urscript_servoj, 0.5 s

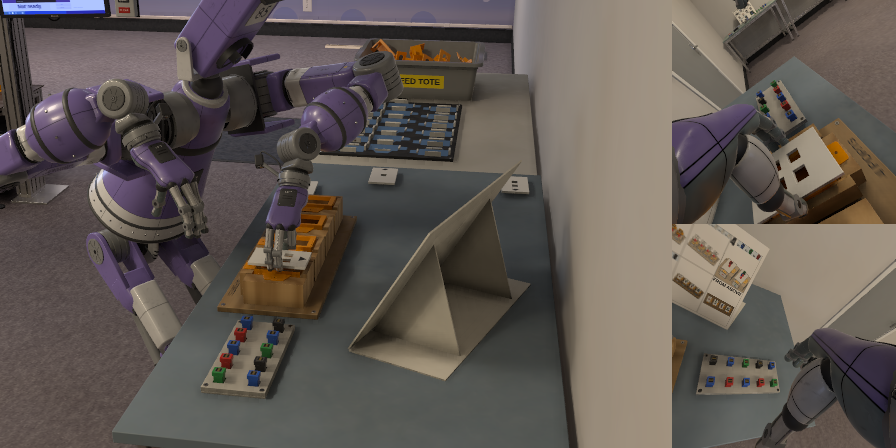R joints 118 91 -54 123 87 -85 33, 431 -360 248, 0 0 -100, 100 0 0, 96, tips 15 -12 123, 21 106 124, 4 106 125, -13 107 122. L joints 139 17 -108 113 72 -42 49, 434 -118 91, -2 -1 -100, -51 86 0, 66, tips 15 -3 125, 24 -84 126, 6 -84 125, -10 -43 56. Torso joints 331. Base. Camera 1564 -1265 843, -60 70 -39, 76 65 0
servoj([2.0512, 1.5796, -0.9378, 2.1449, 1.5160, -1.4798, 0.5721]) # right
rq_move(0) # right
set_thumb([0.015, -0.012, 0.123]) # right
set_index([0.021, 0.106, 0.124]) # right
set_middle([0.004, 0.106, 0.125]) # right
set_ring([-0.013, 0.107, 0.122]) # right
servoj([2.4211, 0.2999, -1.8884, 1.9789, 1.2492, -0.7403, 0.8523]) # left
rq_move(79) # left
set_thumb([0.015, -0.003, 0.125]) # left
set_index([0.024, -0.084, 0.126]) # left
set_middle([0.006, -0.084, 0.125]) # left
set_ring([-0.010, -0.043, 0.056]) # left
set_torso([0.331])
set_base([0.000, 0.000, 0.0000])

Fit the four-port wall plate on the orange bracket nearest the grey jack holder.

servoj([2.4016, 0.2974, -1.8974, 1.9750, 1.2272, -0.7319, 0.8509]) # left
rq_move(68) # left
set_thumb([0.015, -0.001, 0.124]) # left
set_index([0.024, -0.087, 0.126]) # left
set_middle([0.006, -0.086, 0.126]) # left
set_base([0.000, 0.000, 0.0001])
